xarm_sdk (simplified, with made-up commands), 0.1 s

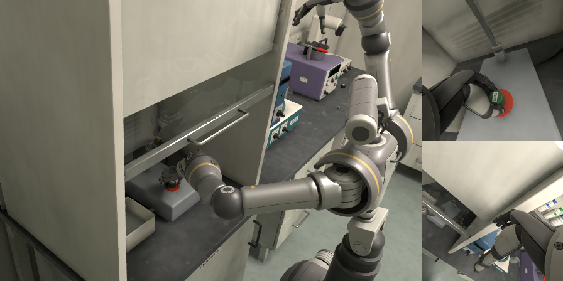R 431 -33 736, 0 0 -100, 100 0 0, 81, tips 13 -10 103, 18 89 104, 3 90 105, -11 90 102, -24 88 86. L 719 253 102, 13 -23 -96, -88 -48 0, 31, tips 13 -16 105, 18 -59 106, 4 -58 105, -10 -53 102, -23 -54 92. Camera -70 1201 1111, 46 -70 -54, -79 -60 10
right.set_servo_cartesian([430.6, -33.5, 735.9, -179.9, 0.0, 89.9])
right.set_gripper_position(850)
right.move_thumb(12.5, -10.3, 103.3)
right.move_index(17.8, 89.0, 104.3)
right.move_middle(3.3, 89.6, 105.3)
right.move_ring(-10.6, 89.9, 102.2)
right.move_little(-23.7, 87.8, 85.8)
left.set_servo_cartesian([718.6, 253.0, 101.6, 179.9, -15.4, -61.3])
left.set_gripper_position(322)
left.move_thumb(12.8, -15.7, 104.9)
left.move_index(18.0, -59.5, 105.9)
left.move_middle(3.5, -58.3, 105.2)
left.move_ring(-10.3, -52.5, 102.2)
left.move_little(-22.7, -53.7, 92.1)

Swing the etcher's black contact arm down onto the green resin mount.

right.set_servo_cartesian([430.5, -33.4, 736.0, -179.9, 0.0, 89.9])
left.set_servo_cartesian([718.6, 252.9, 113.2, 179.9, -15.4, -61.3])
left.set_gripper_position(487)
left.move_thumb(12.8, -8.1, 104.3)
left.move_index(18.0, -69.2, 105.4)
left.move_middle(3.5, -69.0, 105.2)
left.move_ring(-10.3, -66.5, 102.2)
left.move_little(-22.7, -66.4, 92.1)
